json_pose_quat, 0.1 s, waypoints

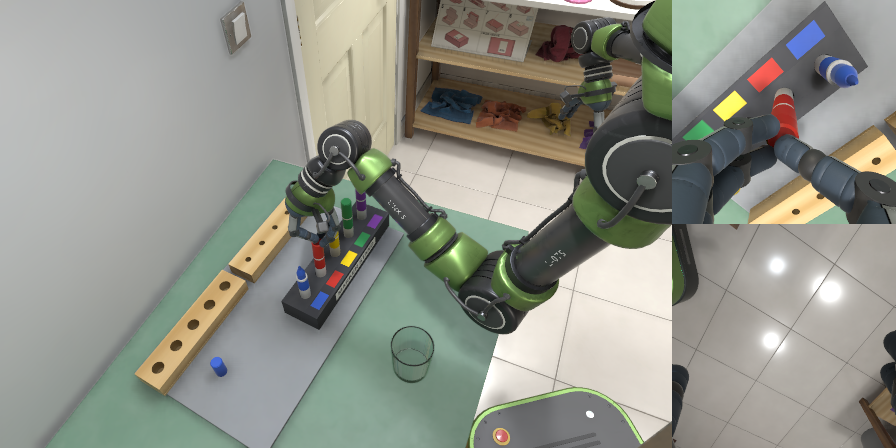R 658 -188 82, 0 0 -100, 100 0 0, 126, tips 0 -75 146, 12 74 147, -12 74 147. L 413 543 178, 1 1 -100, -3 100 1, 0, tips 0 3 141, 12 -12 148, -12 -11 147. Base. Camera -204 572 935, 64 -8 -76, -20 -98 -8
{"right": {"position": [0.658, -0.188, 0.082], "rotation": [0.001, -0.707, -0.707, 0.000], "gripper": 0.126, "thumb": [0.000, -0.075, 0.146], "index": [0.012, 0.074, 0.147], "middle": [-0.012, 0.074, 0.147]}, "left": {"position": [0.413, 0.543, 0.178], "rotation": [0.005, -0.016, 1.000, 0.007], "gripper": 0.000, "thumb": [0.000, 0.003, 0.141], "index": [0.012, -0.012, 0.148], "middle": [-0.012, -0.011, 0.147]}, "base": [0.000, 0.000, 0.000]}

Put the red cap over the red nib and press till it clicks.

{"right": {"position": [0.660, -0.187, 0.082], "rotation": [0.001, -0.707, -0.707, 0.001]}, "left": {"position": [0.413, 0.543, 0.188], "rotation": [0.001, -0.016, 1.000, -0.002], "gripper": 0.020, "thumb": [0.000, 0.022, 0.145], "index": [0.012, -0.022, 0.146], "middle": [-0.012, -0.021, 0.146]}}
